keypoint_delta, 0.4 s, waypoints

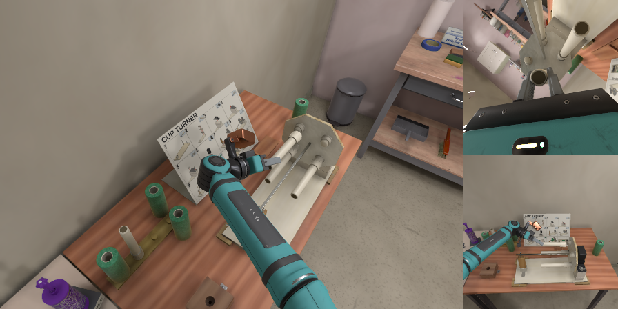R 143 696 576, 82 33 48, -52 77 37, 26. Base. Camera 948, 1 76 65, 100 -2 0

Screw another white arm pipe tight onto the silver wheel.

R508498510487518509514479490 B500500500
